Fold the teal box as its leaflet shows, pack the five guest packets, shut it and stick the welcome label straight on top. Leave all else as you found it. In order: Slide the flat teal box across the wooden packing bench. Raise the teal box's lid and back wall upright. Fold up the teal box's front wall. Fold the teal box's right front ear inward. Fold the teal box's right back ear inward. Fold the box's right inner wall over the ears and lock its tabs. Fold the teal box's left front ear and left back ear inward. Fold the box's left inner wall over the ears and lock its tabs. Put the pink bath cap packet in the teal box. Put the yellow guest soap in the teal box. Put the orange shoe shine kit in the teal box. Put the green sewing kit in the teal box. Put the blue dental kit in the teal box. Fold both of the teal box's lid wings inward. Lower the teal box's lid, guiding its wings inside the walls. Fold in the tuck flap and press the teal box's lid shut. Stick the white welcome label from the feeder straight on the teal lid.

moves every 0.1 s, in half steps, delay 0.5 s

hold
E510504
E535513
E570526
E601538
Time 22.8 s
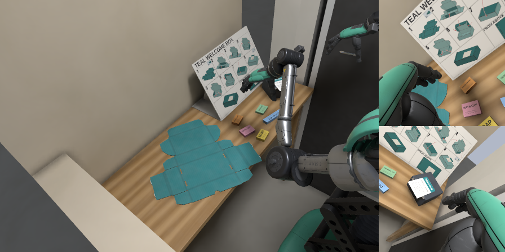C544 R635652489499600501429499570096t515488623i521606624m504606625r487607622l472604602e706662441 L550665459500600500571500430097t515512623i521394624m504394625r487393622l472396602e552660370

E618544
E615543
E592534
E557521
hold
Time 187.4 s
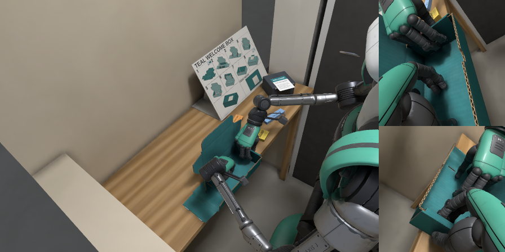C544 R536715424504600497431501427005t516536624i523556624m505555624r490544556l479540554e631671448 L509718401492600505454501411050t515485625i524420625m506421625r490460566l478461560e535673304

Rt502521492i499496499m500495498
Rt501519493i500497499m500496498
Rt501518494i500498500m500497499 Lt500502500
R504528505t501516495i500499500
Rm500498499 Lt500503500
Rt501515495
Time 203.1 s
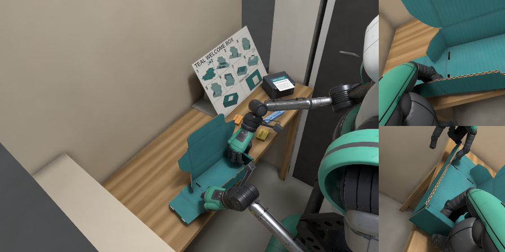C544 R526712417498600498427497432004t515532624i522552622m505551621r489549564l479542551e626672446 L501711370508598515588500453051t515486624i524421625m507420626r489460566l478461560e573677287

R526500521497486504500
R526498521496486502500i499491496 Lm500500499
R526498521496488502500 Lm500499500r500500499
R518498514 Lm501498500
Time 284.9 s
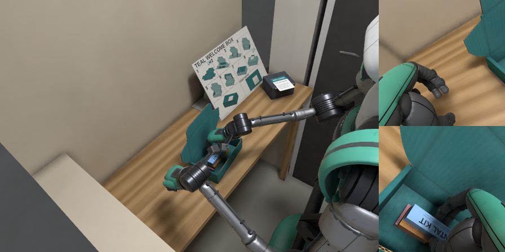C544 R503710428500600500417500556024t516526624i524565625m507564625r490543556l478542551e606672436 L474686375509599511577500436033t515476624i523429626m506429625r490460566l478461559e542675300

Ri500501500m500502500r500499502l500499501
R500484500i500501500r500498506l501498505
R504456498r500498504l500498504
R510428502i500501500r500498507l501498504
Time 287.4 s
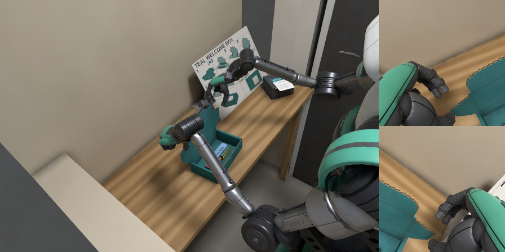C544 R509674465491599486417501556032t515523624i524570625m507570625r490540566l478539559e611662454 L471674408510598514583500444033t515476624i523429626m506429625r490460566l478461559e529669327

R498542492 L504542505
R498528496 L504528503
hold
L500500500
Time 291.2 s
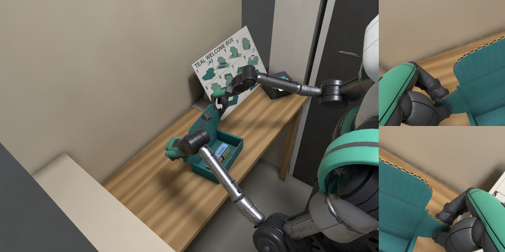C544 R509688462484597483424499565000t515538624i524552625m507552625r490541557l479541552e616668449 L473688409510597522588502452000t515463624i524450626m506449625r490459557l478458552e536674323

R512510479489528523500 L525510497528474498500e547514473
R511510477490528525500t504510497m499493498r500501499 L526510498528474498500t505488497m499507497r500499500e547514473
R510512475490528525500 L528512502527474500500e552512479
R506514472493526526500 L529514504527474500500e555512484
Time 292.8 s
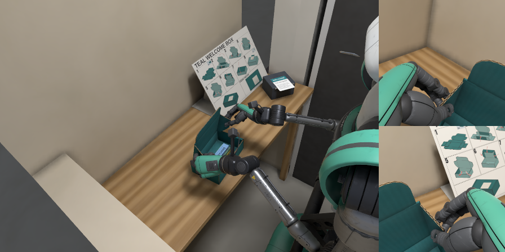C544 R516691450424565498488490599000t518538624i524556627m506551625r490543556l478542551e639682418 L487691407474564573596510525000t519463624i524445627m506450625r490457556l478458551e567682307

R497504486498492496500i500501500m500501500 L512506510496508497500i499500500m500499500e479498488
R499504485499490494500t500498500i500501500m500502500 L513504509496510495500t500502500i499499500m500499500
R502504486499490494500t499498500m500503500 L514504506494510496500t499502500m500498500
R502502486499490494500t499497500i499499499m500503500 L515504504494510496500t500502500i500497500m500497500
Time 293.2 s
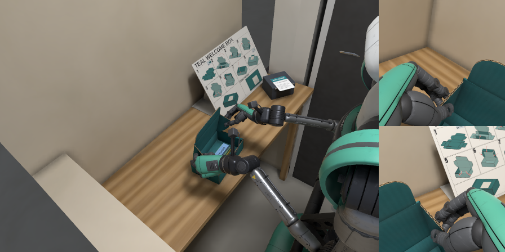C544 R516691450424564498489490599000t518538624i525556627m506551625r490543556l478542551e639682418 L487691407474564573596510526000t519462624i524445627m506450625r490457556l478458551e567682307

R505502487499490494500t498491500i499504498m500510500r500498504l500499503 L517504503494510496500t498508499i500492497m500489500r500502503l501501503
R505500487498490492500t497485500i499511498m500515500r500499503 L517502503494510496500t496514499i500487495m500484500r500503504l500501503
R505500488499492494500t498489500i499508497r500498507l501498506 L514502502494508496500t496513499i499490493r500502507l501502506
R504500489499494494500t499496500i498504497r500500504 L509500500496508495500t497505500i500490495l500501504
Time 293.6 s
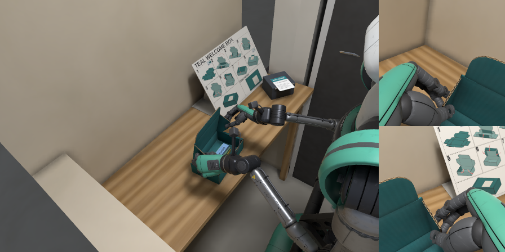C544 R516691448426567495485491598006t518536624i525562628m506553625r490543556l478542551e639682419 L489691407478565572597509522007t519465625i524440628m506448625r490457556l478458551e564682305

R503502492500492496500t499501500i498498497r500499503l500500503 L508500498496510497500t499498500i500496498r500500504l500500503
R500502491499486498500i499496499m501501500r500500502l500500502 L507502501498514501500i501500500m500499500r500500502l500500502
R503506492500478496500i500495500r500500502l500500502 L509506500496522500500i500505500r500500502
R508512489501470493500t500501500i500493500r500500502 L513510498492528497500i500507501m500501500r500500502
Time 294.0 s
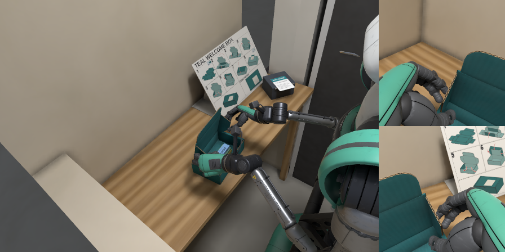C544 R518691445429570490479492597033t516523625i524574626m506567625r490541559l478540554e641681421 L492691407483569571598508516033t516478624i524427624m506433625r490460560l478459554e563681303

R510518488498466487500i500491500r500500502e517478563 L515516495488532493500i500509502l501500501
R512522488497468479500i500490500l500500501e510476566 L517524494482534491500i500510502
R512520492498474472500i500492500 L513524491475528490500i500509501
R510520493499484467500i501496500 L510522493468516489500i500507501l500501501
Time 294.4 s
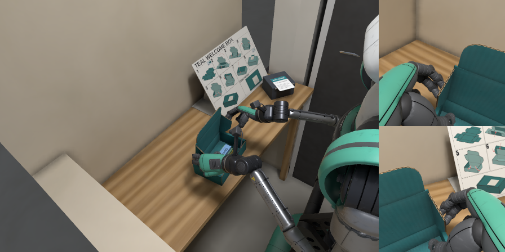C544 R518691444431571485472493596034t515524624i523576624m506569625r490541563l478540558e642681423 L494691407489570570599507509036t515477624i524422622m506430625r490460564l478460558e561681301

R505518496502494463500 L508518498463506489500i500505500e457494530
R502516495506498462500i501502501r500499501 L505516502462500492500
R500512496506500466500i500503501 L503514501465500493500i500501500
R500510496504502471500i500503501 L503512501472500494500i500498500
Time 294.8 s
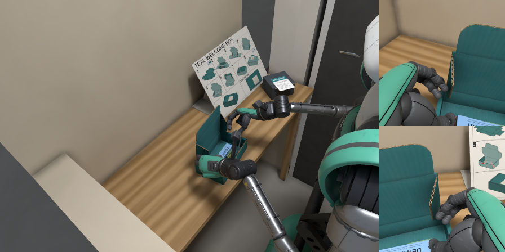C544 R521695441444578472453498588030t515524624i523568624m507570625r490541565l478539559e645677434 L497695405506577564599503487032t515476624i524428625m506431625r490460566l479460559e552677294

R501506497502502481500i500502500 L502506499482500495500i500497500
R501502497502500490500 L503502501i500497500
R502500499i500501500 L500500500497500499500
hold
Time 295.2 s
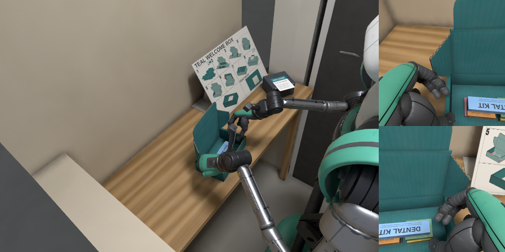C544 R523699440466590472450508586029t515524624i524566625m507570625r490540566l478539560e637676439 L499700404514589543598492484029t515476624i524434625m506431625r490460566l478461559e544675299

hold
R516490523501492502500 L495484476501510502500
R534480546501486502500 L485470456502522504500
R544470567502478504500 L467460456504532505500
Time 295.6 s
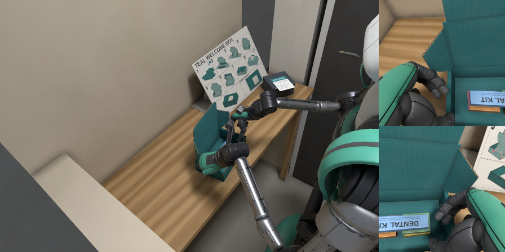C544 R523701440476593473452512587030t515524624i524569625m507570625r490540566l478539560e630676439 L499701404516593533598488485031t515476624i524431625m506431625r490460566l478461560e541675304

R540468572500474504500 L452458475504536505500
R514468573501468506500 L434460497504538505500
R483466569503464505500 L425464515505540506500
R459468562503460505500 L428470526505540506500
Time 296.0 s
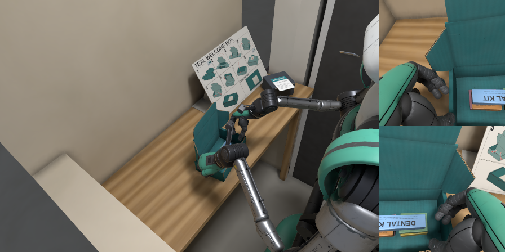C544 R527699444477593473448512584030t515525624i524569625m507570625r490540566l478539560e634674442 L498698399518593532597489479031t515476624i524431625m506431625r490460566l478461560e539674300

R451470555503460505500 L440476532505538506500
R452474543501460506500 L455482535507538505500
R453480532502462508500 L468486538507538505500
R454486520502462508500 L485488547504532505500
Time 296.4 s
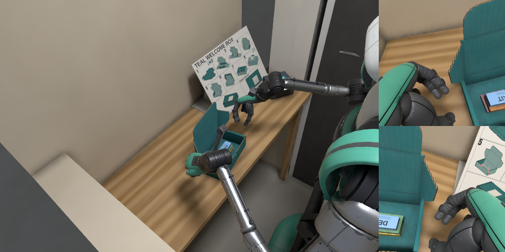C544 R531694456479593469433509574030t515525624i524569625m507570625r490540566l478539560e641669450 L489691397522593530590492457031t515476624i524431625m506431625r490460566l478461560e533669295

R455490509504462507500 L504492554502524504500
R454492492503468505500 L519494548
R455492476502476504500 L529498537501504502500
R465494461501486502500 L536498527504500503500
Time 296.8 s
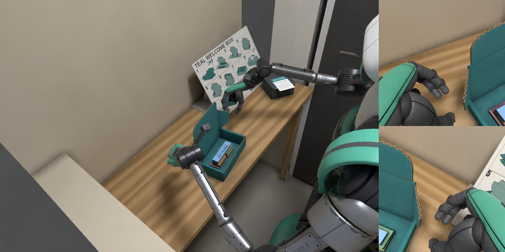C544 R521687467486593466413505549030t515525624i524569625m507570625r490540566l478539560e631662459 L477687404527593526573498432031t515476624i524431625m506431625r490460566l478461560e522663303

R479496457 L540502518505500506500
R491500455502500504500 L541506507510500515500
R499500456504500509500 L539510494515500522500t500500501
R512506461510502515500 L535512485516500523500t501499501
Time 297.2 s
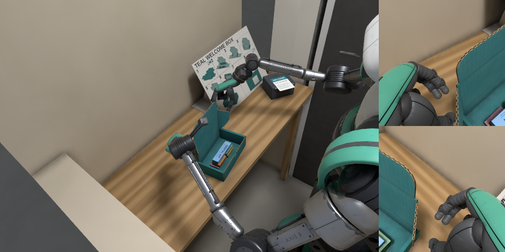C544 R513686467490593465405502530030t515525624i524569625m507570625r490540566l478539560e623660460 L478686413528593524565500424031t515476624i524431625m506431625r490460566l478461560e520662310

R523510466513502522500 L529510486514498520500t503499501
R529514472514500524500t504500500 L518508491509498513500t505498500
R525512483513500522500t504500500
R515506490 Lt501500500
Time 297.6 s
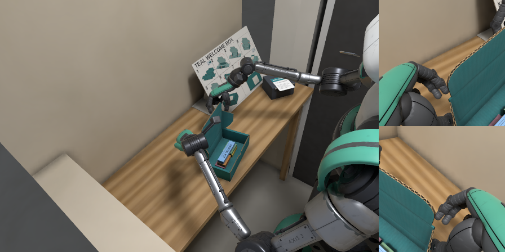C544 R509686459490593465404500526030t513524624i524569625m507570625r490540566l478539560e618661458 L486686416522594528565508424031t513476624i524431625m506431625r490460566l478461560e523664309

R505502496503500505500t501500500 Lt499500500
Rt500499500
hold
hold
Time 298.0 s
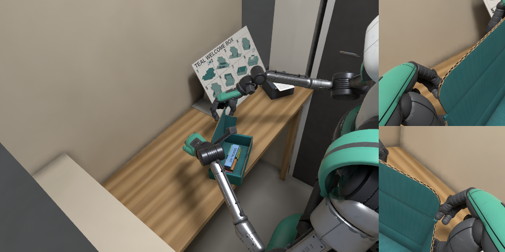C544 R512687453477594474405483525030t515525624i524569625m507570625r490540566l478539560e628665455 L490688414510593536563522426030t515475625i524431625m506431625r490460566l478461560e529668301

R503492510496508497500 L494492492500492496500
R503482519492518497500t499499500 L486486485501482493500
R502472528489526496500t499500500 L477480476502472490500
R503468530488532495500 L475476472503466487500
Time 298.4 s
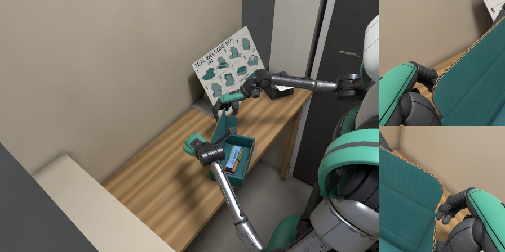C544 R513688452473593476406479525030t516524624i524569625m507570625r490540566l478539560e633666454 L490688414510593536563522426030t515475625i524431625m506431625r490460566l478461560e529668301

R507466528488534493500 L477474467502462486500
R513466522486534494500 L485474465502462486500
R518468514486534494500 L493474463502462486500e513506494
R521468507486536494500 L501472462502462486500
R524470504486536494500e498504496 L507472461501462484500
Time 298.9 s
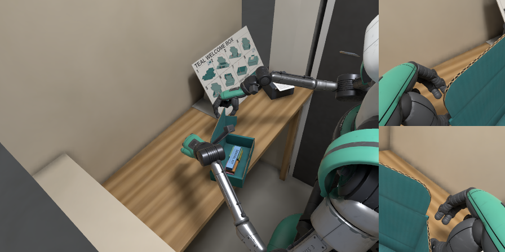C544 R514684456472592474409483538030t515524624i524569625m507570625r490540566l478539560e632666454 L487685410510592538574519435030t515475625i524431625m506431625r490460566l478461560e531669300

R524474499486534494500 L510472462502462486500
R526484494488534493500 L514476464500462487500
R524490486488534493500 L519480466500462487500
R524500477486534494500 L529486472501462484500
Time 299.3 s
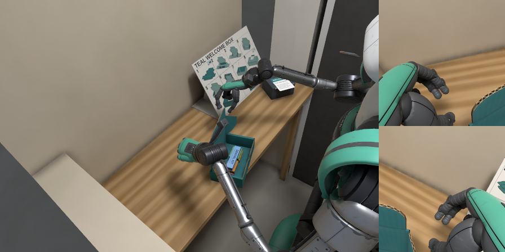C544 R516678460469591472419490558030t515524624i524569625m507570625r490540566l478539560e631667453 L484681404509590542588513455030t515475625i524431625m506431625r490460566l478461560e533670299

R523508471486532494500 L538494477501464484500
R520512472488528495500 L548502485501464484500
R516510479491522495500 L556508491500464487500
R509508487 L552510497501468488500
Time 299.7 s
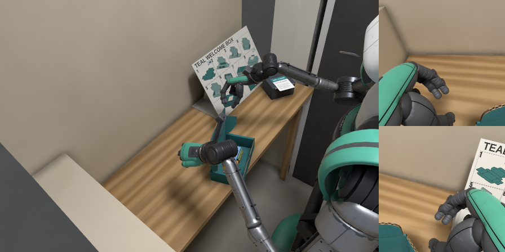C544 R521673459465589472438501578030t515524624i524569625m507570625r490540566l478539560e631669451 L486675396505589546599503483030t515475625i524431625m506431625r490460566l478461560e538673300

R503504496499504498500 L542508499499474489500
R500500500 L526506498
L509502500499494498500
hold
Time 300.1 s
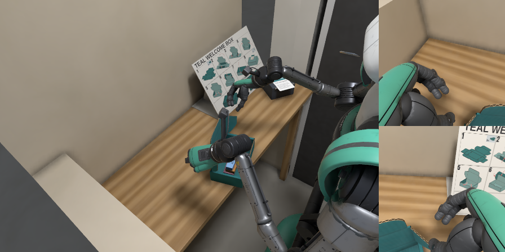C544 R525674454462588471456510589030t515524624i524569625m507570625r490540566l478539560e630672446 L494674392503587548599492509030t515475625i524431625m506431625r490460566l478461560e544677304

hold
hold
R496512495 L502512508
R488526490 L501526515
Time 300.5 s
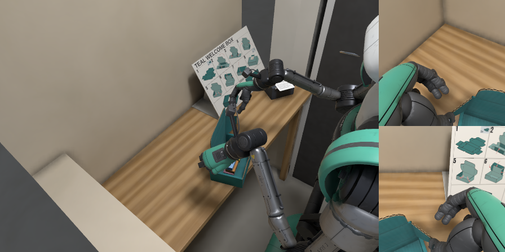C544 R526675453462588472459512591030t515524624i524569625m507570625r490540566l478539560e630673445 L500675391500587549596487524030t515475625i524431625m506431625r490460566l478461560e547678307

R486536485 L500534518
R486534485 L500534518e503500496
R487534486 L503534519
R488532488 L502530517500502500500
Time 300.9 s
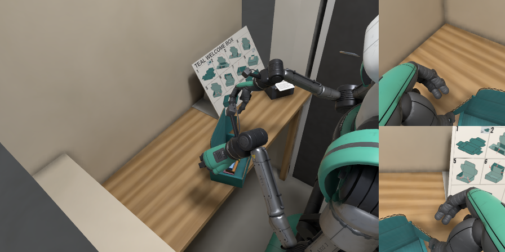C544 R526675453462588472459512591030t515524624i524569625m507570625r490540566l478539560e630673445 L500675391499587549596487525030t515475625i524431625m506431625r490460566l478461560e547679307

R492520493 L501520511
R496506497
hold
hold
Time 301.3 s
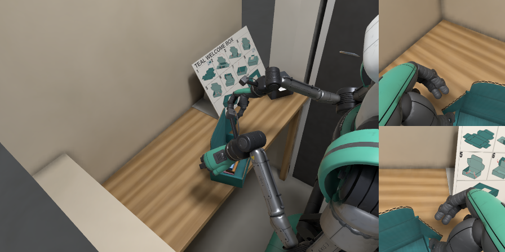C544 R523682451462588472459512591030t515524624i524569625m507570625r490540566l478539560e630674443 L500682395500587549596487525030t515475625i524431625m506431625r490460566l478461560e549679307

Rt500504500i500496500m500495500 Lt500494500i500504500m500505500
hold
Rt500504500i500495500m500495500 Lt500494500i500504500m500505500
Rt500504500i500495500m500495500 Lt500495500i500504500m500505500
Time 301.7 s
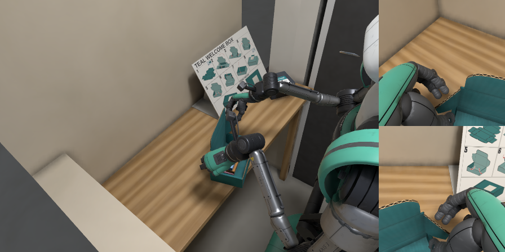C544 R522685450462588472459512591030t515524624i524569625m507570625r490540566l478539560e630675441 L501685397500587549596487524030t515475625i524431625m506431625r490460566l478461560e549679307

Ri500495500m500495500 Lt500495500i500504500m500505500
Rt500503500i500495500m500495500 Lt500495500i500504500m500505500
Rt500504500i500495500m500494500 Lt500495500i500504500m500505500
Ri500495500m500494500 Lt500495500i500504500m500505500
Rt500504500i500495500m500494500 Lt500495500i500504500m500505500
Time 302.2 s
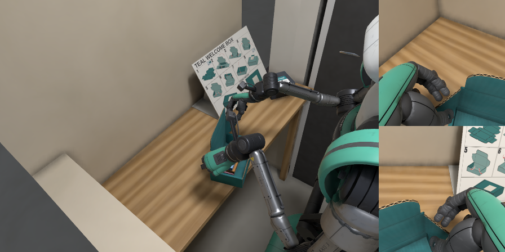C544 R522685450462588472459512591021t515528624i524565625m507565625r490540566l478539560e630675441 L501685397500587549596487524020t515469625i524435625m506436625r490460566l478461560e549679307

Rt500504500i500495500m500494500 Lt500494500i500505500m500505500
Rt499504500i500499500 Li500505500m500505500
Rt499504500 Lt500498499i500505500m500500499
Rt500501500i500498499 Lt500494497i499501499m500502498
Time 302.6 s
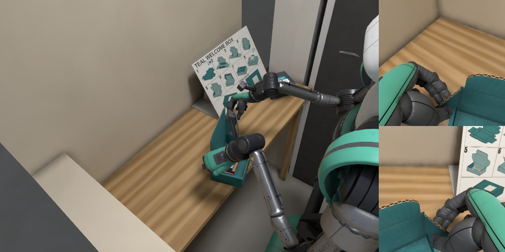C544 R522685450462588472459512591011t515532624i524559625m507558626r490540566l478539560e630675441 L501685397500587549596487524008t515464625i524440625m506442626r490460566l478461560e549679307

Rt501505499i499495499m499496498r500500499l501500499 Lt501489496i499502498m500504497r500500498l501500498
Rt501509497i499493498m499494497r500500497l501500497 Lt501485495i499504498m500506498r500500497
Rt501511496m499493496 Lt501487495i499505498m499506497l501499497
Rr500500497 Lt501488496r500500497
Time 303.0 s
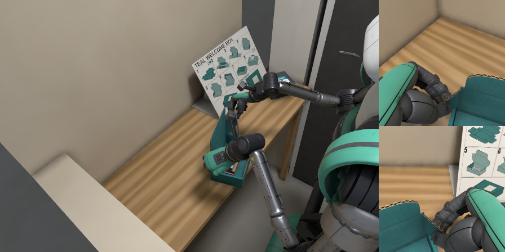C544 R522685450462588472459512591002t515536624i524555626m507552626r490540566l478539560e630675441 L501685397500587549596487524001t515461626i524444626m506446626r490460566l478461560e549679307

Rt501512496i498493498r500500497l500500498 Lm499507497r500500497l501500498
Rr500500497l500500498 Ll500500498
Rr500500497l500500498 Lr500500497l500500498
Rr500500497l501501498
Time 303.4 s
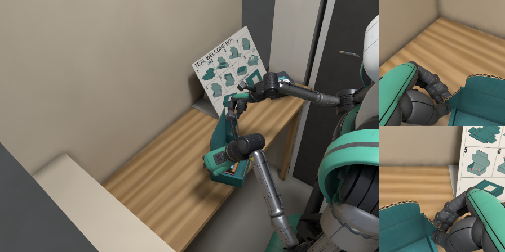C544 R522685450462588472459512591000t515537624i524554626m506551626r490540565l479539558e630675441 L501685397500587549596487524000t515459624i524444625m507445626r490460564l479461558e549679307

R499500498498502501500 L499500503502498499500r500499497l500499498
R499502498496508500500m499494498r500501497l500501498 L494500510503490496500
R497502499494516501500 L486502518506480495500
R494504501492526502500 L478504528511472495500r500499498l500499498
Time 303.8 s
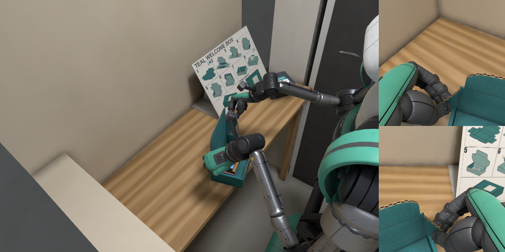C544 R522685450462588472459511591000t515537624i524553626m506550625r491540561l479540555e630675441 L501685397500587549596487524000t515459625i523444625m506446625r490460561l479460555e549679307

R492504502490532503500r499501499l500501498 L475506535513468494500e493500544
R490506498488536503500 L475510539515466495500e481494538
R489508496491538504500 L477512540516468497500m500505498r500499499e477492529
R490510494492538506500t500512496r500502499 L485516534516474497500e483494520
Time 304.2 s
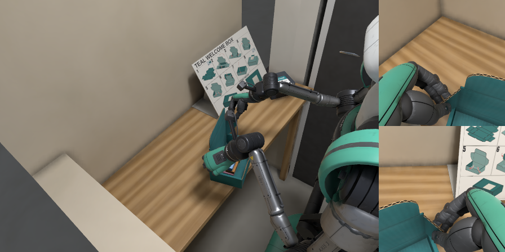C544 R522685449460587472463513592000t515537624i524553626m506550625r491540558l479541553e630675441 L500685398499587550595485528000t515459625i523444625m506446625r490459558l478459553e549679308

R491510491494538505500 L496518524513480496500e495498513
R494512487492538506500e483508470 L501516515509488496500
R495514485493536508500e488504484
R495516485493530508500e494500496 Lt498487495r499499500
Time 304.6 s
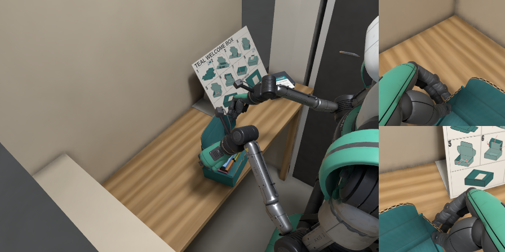C544 R520685450452584476483518597000t516537624i523553626m505550626r490541557l478542551e626677436 L494686404490582556586479546000t516460625i523444625m506446625r490458556l478458551e548679316

R496514487494522505500e496500495
R496512491495512503500
hold
hold
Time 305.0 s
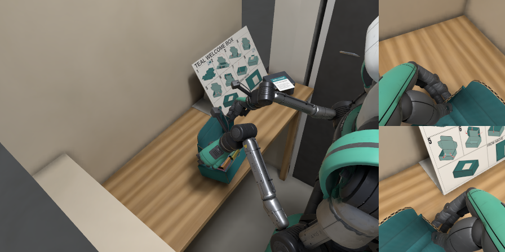C544 R519686449442580488511523597001t516536625i523553626m505551626r490543556l478542551e622679429 L493687407483578561579474556002t517460625i524443625m507444626r490458556l478458551e547679319

L504506507
hold
R502510490499498503500 L510506502503502501500
R515510481501498506500 L522508494506502504500
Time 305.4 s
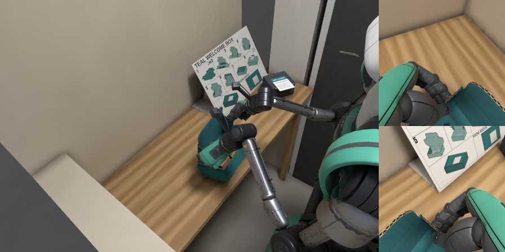C544 R518687448438578493521525594001t516536625i524553626m506551626r490543556l478542551e621679429 L493687407483578561579474556002t516460625i524443625m507444626r490457556l478458551e547679319

R525512474504498509500 L531510487508504507500
R531512472505498511500 L536512482509504509500
R529516472505498511500 L536516482507504510500
R527522473505498511500 L533520486507502510500
R524526477505498511500e555500498 L530526488509502509500t500488496m499509496
R524530477505498511500 L530530488509502509500
